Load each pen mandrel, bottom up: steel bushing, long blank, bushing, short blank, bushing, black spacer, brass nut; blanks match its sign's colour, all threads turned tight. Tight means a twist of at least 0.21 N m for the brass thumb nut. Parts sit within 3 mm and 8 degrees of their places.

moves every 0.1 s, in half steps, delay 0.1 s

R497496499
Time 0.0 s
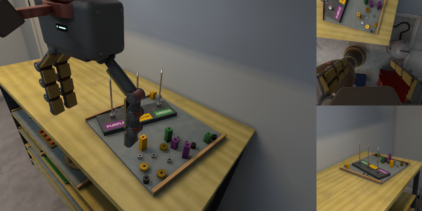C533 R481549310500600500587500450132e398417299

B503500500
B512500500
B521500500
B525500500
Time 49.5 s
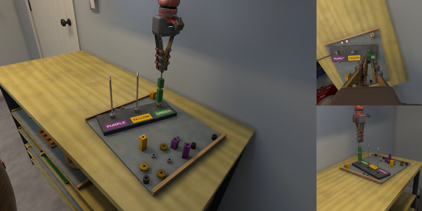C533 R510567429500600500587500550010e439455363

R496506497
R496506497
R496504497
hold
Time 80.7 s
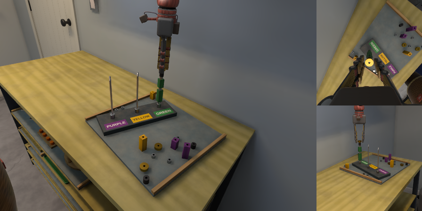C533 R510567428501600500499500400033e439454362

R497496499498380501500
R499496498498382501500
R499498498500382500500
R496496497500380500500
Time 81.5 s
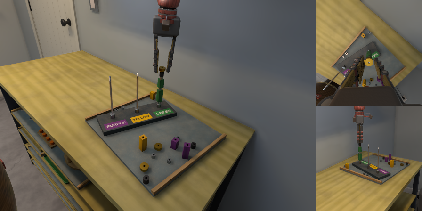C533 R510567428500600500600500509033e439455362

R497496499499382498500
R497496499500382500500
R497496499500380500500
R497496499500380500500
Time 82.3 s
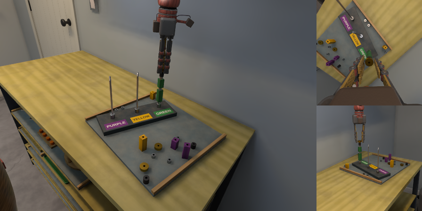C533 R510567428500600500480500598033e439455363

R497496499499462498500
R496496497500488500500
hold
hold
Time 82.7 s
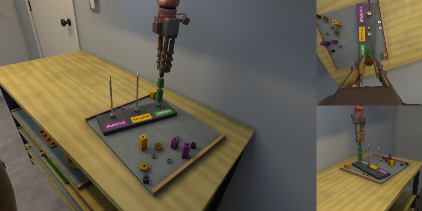C533 R510567429501600499447501585026e439455363

R496496497
R496496497500500500497
R496496497500500500497
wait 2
R496496497500546500500
R496496497500594500500
R496496497500620500500
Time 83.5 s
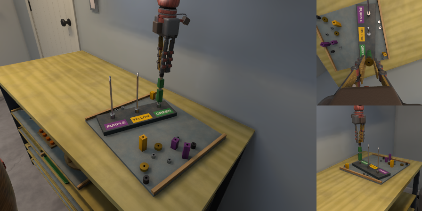C533 R510567428500600499455501589026e439455363

R496496497500620500500
R496496497502620499500
R496496497502620499500
R497496499500620500500
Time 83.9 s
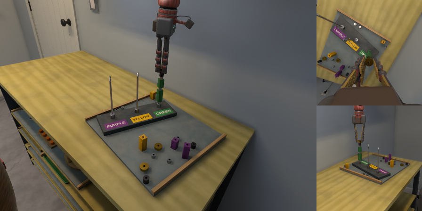C533 R510567428500600500535500594026e439455362

R497496499500620500500
R497496499500620500500
R497496499502620499500
R497496499502620499500
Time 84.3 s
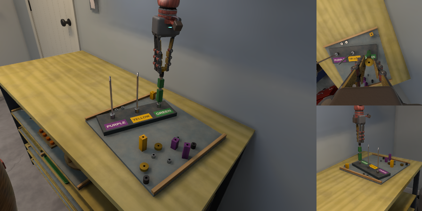C533 R510567428501600500593499536026e439455363

R497496499502620499500
R497496499500620500500
R497496499500620500500
R498496501502620499500
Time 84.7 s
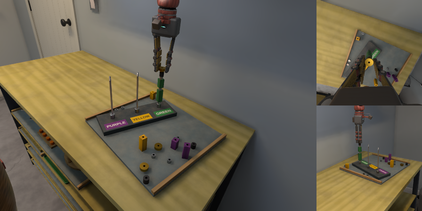C533 R510567428501600500589499455026e439455362

R498496501502620499500
R498496501502620499500
R498496501502618499500
R498496501502618499500
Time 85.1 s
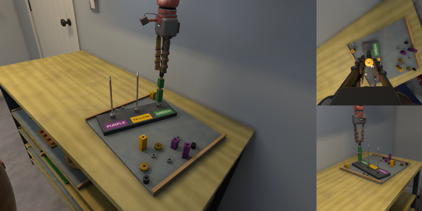C533 R510567428501600500526499403026e439455363

R500496500502620499500
R500498500502620499500
R499498498501620497500
R499498498501620497500
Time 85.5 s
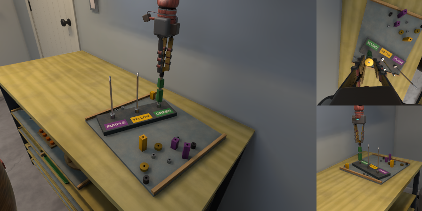C533 R510567428501600499446500416026e439455363

R499498498502620499500
R499498498502620499500
R499498498502620499500
R499498498501620497500
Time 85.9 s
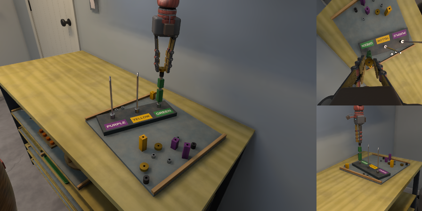C533 R510567428501600499401501484026e439455363

R499498498499612498507
R499498498500578500500
R499496498500530500500
R498496497502466499500
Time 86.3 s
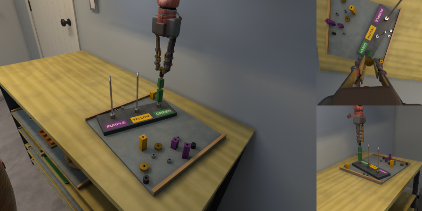C533 R510568429500600499416501554026e440456363

R496496497500412500500
R496496497500386500500
R497496499499380498500
R497496499500380500500
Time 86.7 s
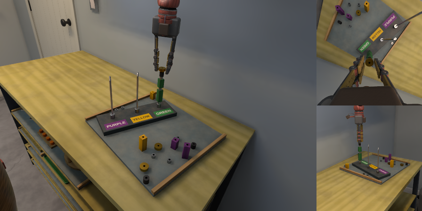C533 R510568428501600499401501511033e439455363

R496496500500380500500
R497496499500380500500
R496496497500380500500
R496496497498382501500
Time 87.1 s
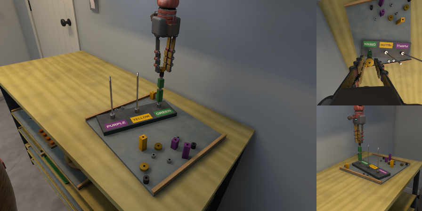C533 R510568429501600500425501434033e439455363

R497496499500382500500
R497498499500380500500
R499496498500380500500
R496496497499380498500
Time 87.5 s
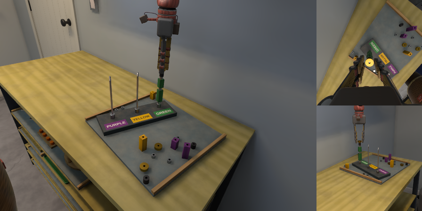C533 R510568429501600500499500400033e439455362

R497496499499380498500
R496496497500380500500
R497498499498382501500
R497498499498382501500
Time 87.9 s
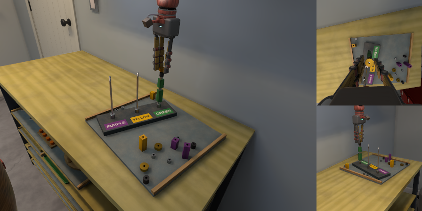C533 R510567428501600501574499433033e439455362

R497496499500380500500
R497494499500380500500
R496494497500380500500
R496496497500380500500
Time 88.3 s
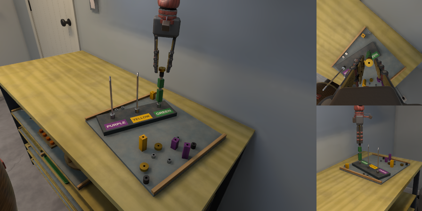C533 R510568428500600500600500509033e439455362

R497496499500380500500
R497496499499382498500
R497496499499382498500
R497496499500380500500
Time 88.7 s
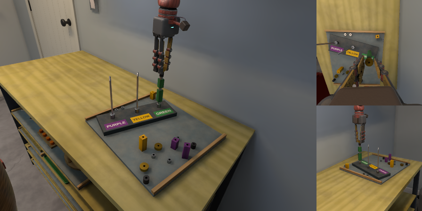C533 R510568428500600500560500580033e439455363

R497496499500380500500
R497498499500380500500
R496498497500388500490
R496496497500422500500
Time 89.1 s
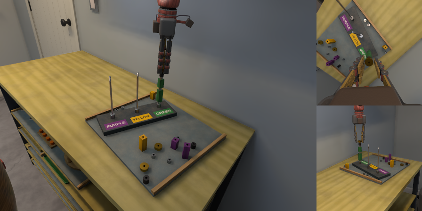C533 R510568428501600499480501598033e439455363

R496494497500462500500
R497496499
R497496499500498500500
hold
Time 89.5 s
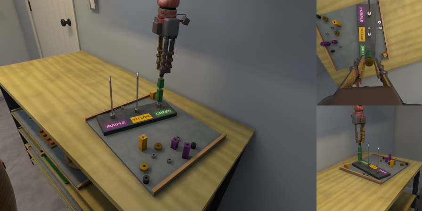C533 R510568428501600499447501585028e439455363

hold
hold
hold
R497496499500546500500
R497496499500592500500
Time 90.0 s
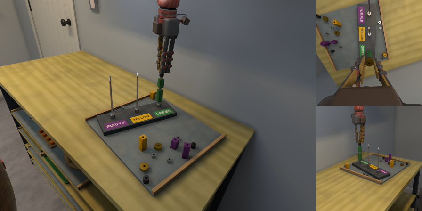C533 R510568428500600499448501585026e439455363

R497496499500618500500
R497496499502620499500
R497496499502620499500
R497496499500620500500
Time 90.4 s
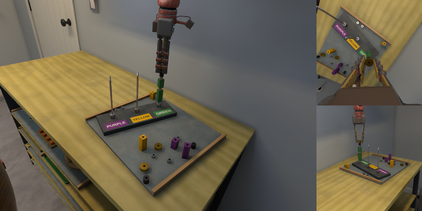C533 R510568428500600500526500597026e439455363

R497498499500620500500
R497498499500620500500
R497498499502620499500
R497498499502620499500
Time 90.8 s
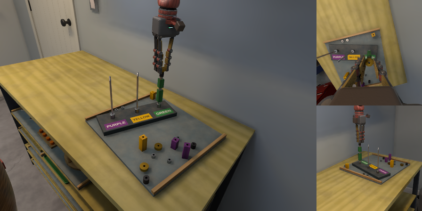C533 R510568428500600500589500545026e439455363

R497498499502620499500
R497498499500618500500
R497498499500618500500
R497498499502620499500
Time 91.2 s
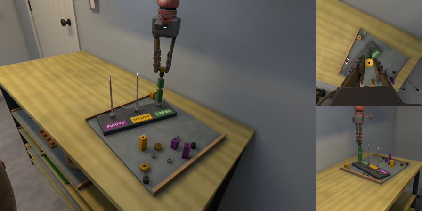C533 R510568428501600500593499465026e439455363

R497498499502620499500
R497498499502620499500
R497498499500620500500
R497498499500620500500
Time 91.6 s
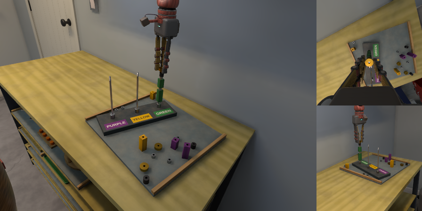C533 R510568428501600500536500407026e439455363

R497498499502620499500
R497498499502620499500
R497498499502620499500
R497498499502620499500
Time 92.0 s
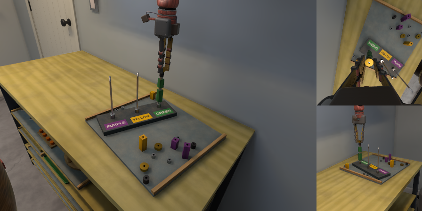C533 R510568428501600500455500411026e439455363

R497498499502618499500
R497498499500618500500
R497498499500620500500
R497498499500620500500
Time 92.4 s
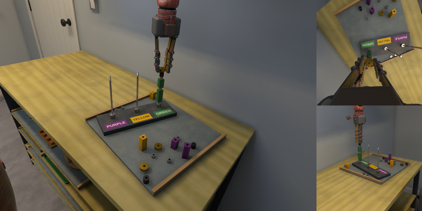C533 R510568428501600499404501474026e439455363

R499498498502620499500
R499498498501612497510
R499498498499578498507
R497498499500530500500
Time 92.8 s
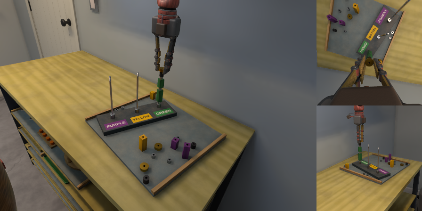C533 R510568428501600499414501550026e439456363

R497498499500466500500
R499498498500414500500
R497496499500386500500
R496494497500380500500
